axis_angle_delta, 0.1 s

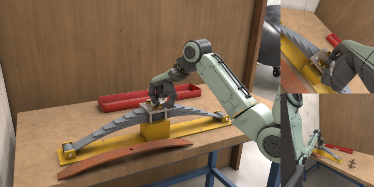R 507 -95 139, 2 0 -100, 97 -26 2, 3, tips 23 39 128, 25 70 131, 9 54 77, -13 50 68. Base. Camera 85 653 516, 53 -77 -35, -82 -57 0

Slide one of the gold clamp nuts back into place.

position: 0.0 0.0 0.6; gripper: 0.0; thumb: 0.1 0.9 -0.4; index: 0.1 -0.9 -0.4; middle: 0.0 0.0 -0.1; ring: -0.1 0.2 -0.1
base: 0.0 0.0 0.0
